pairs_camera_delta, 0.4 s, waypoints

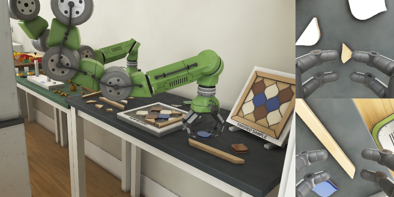R 191 130 987, -3 96 29, -98 3 -21, 47, tips 18 -31 131, 18 32 131, -18 32 131, -18 -31 131. L -90 -30 1567, -3 96 28, -1 -28 96, 17, tips 18 16 131, 18 -17 131, -18 -17 130, -18 16 131. Base. Camera 463, 3 -96 -29

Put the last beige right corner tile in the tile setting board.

R: position x=+36 y=-15 z=+136 rotation rx=+0.2 ry=+0.5 rz=+0.1 grip=+1 thumb thumb_x=+0 thumb_y=+0 thumb_z=+0 index index_x=+0 index_y=-1 index_z=+0 middle middle_x=+0 middle_y=+0 middle_z=+0 ring ring_x=+0 ring_y=+1 ring_z=+0 | L: position x=+0 y=+3 z=+3 rotation rx=+0.3 ry=+0.0 rz=-0.2 grip=+1 thumb thumb_x=+0 thumb_y=+0 thumb_z=+0 index index_x=+0 index_y=+0 index_z=+0 middle middle_x=+0 middle_y=+0 middle_z=+1 ring ring_x=+0 ring_y=+0 ring_z=+0 | base forward=+0 left=+0 turn_left=+0.0
